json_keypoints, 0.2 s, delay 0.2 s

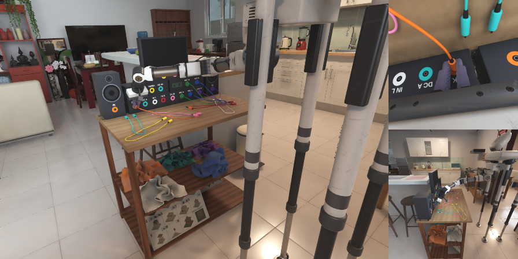R 912 259 854, 52 0 -85, -1 100 0, 12. Base. Camera -313 671 1209, 77 -51 -39, -57 -82 -5
{"arm": {"points": [849.6, 258.9, 956.1, 912.6, 242.8, 853.9, 912.4, 275.0, 853.7]}, "base": [0.0, 0.0, 0.000]}

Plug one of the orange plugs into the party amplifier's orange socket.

{"arm": {"points": [848.6, 258.7, 957.1, 911.7, 235.7, 854.9, 911.3, 282.0, 854.7]}, "base": [0.2, 0.0, 0.000]}
